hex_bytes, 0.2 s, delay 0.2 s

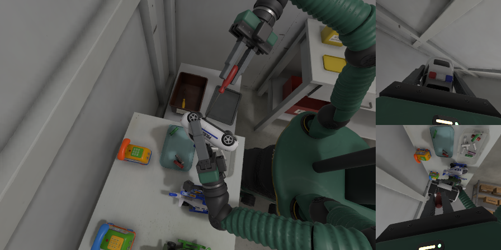R 126 358 291, -46 52 -72, 86 48 -20, 19. L 50 420 181, -26 -39 88, -25 -86 -45, 79. Base. Camera 734, 5 92 39, 100 -5 0

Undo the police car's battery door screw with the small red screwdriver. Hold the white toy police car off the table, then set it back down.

80B8067A08077F1762FF18008008008008008005F9800800800
